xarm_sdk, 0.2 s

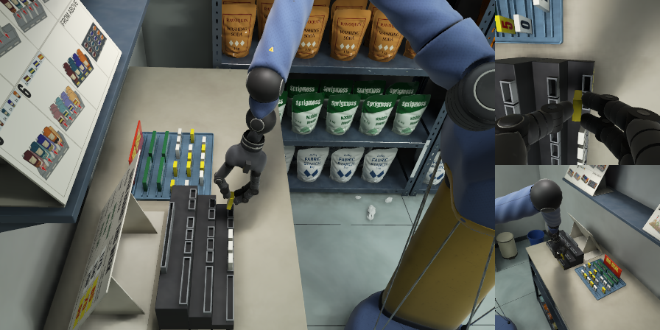R 186 -764 135, 18 -20 -96, -30 92 -24, 8, tips 0 -16 176, 15 14 178, -15 14 178. Base. Camera 947 -506 1037, -69 -20 -70, -32 95 5
arm.set_servo_cartesian([186.2, -763.6, 135.1, -165.9, 5.9, -160.4])
arm.set_gripper_position(43)
arm.move_thumb(0.0, -16.2, 176.3)
arm.move_index(15.2, 14.2, 177.8)
arm.move_middle(-15.2, 14.0, 178.0)
base.move(0.0, 0.0, 0.0)

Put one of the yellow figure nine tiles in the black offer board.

arm.set_servo_cartesian([208.9, -750.4, 114.6, -165.8, 6.1, -160.3])
arm.set_gripper_position(0)
arm.move_thumb(0.0, -9.6, 174.1)
arm.move_index(15.2, 9.4, 176.3)
arm.move_middle(-15.2, 8.7, 176.3)
base.move(0.0, 0.1, 0.0)
